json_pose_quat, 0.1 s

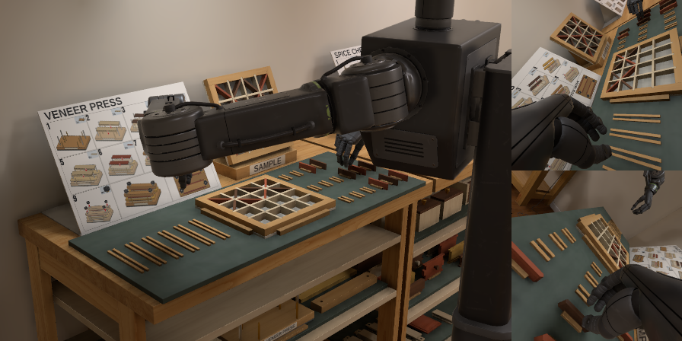R 395 -461 54, 19 5 -98, 26 96 10, 12, tips 12 27 105, 19 51 105, 5 52 106, -8 33 56, -18 33 51. L 519 108 164, 0 0 -100, -49 87 0, 13, tips 13 -27 105, 20 -52 106, 5 -52 105, -8 -34 56, -18 -33 50. Base. Camera -320 1216 705, 48 -80 -35, -86 -51 0
{"right": {"position": [0.395, -0.461, 0.054], "rotation": [0.093, 0.137, 0.985, 0.038], "gripper": 0.012, "thumb": [0.012, 0.027, 0.105], "index": [0.019, 0.051, 0.105], "middle": [0.005, 0.052, 0.106], "ring": [-0.008, 0.033, 0.056], "little": [-0.018, 0.033, 0.051]}, "left": {"position": [0.519, 0.108, 0.164], "rotation": [0.001, -0.255, 0.967, 0.001], "gripper": 0.013, "thumb": [0.013, -0.027, 0.105], "index": [0.020, -0.052, 0.106], "middle": [0.005, -0.052, 0.105], "ring": [-0.008, -0.034, 0.056], "little": [-0.018, -0.033, 0.050]}, "base": [0.000, 0.000, 0.000]}

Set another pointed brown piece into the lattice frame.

{"right": {"position": [0.396, -0.460, 0.039], "thumb": [0.013, 0.027, 0.105], "middle": [0.005, 0.052, 0.105], "ring": [-0.009, 0.033, 0.056]}, "left": {"ring": [-0.008, -0.034, 0.055]}}
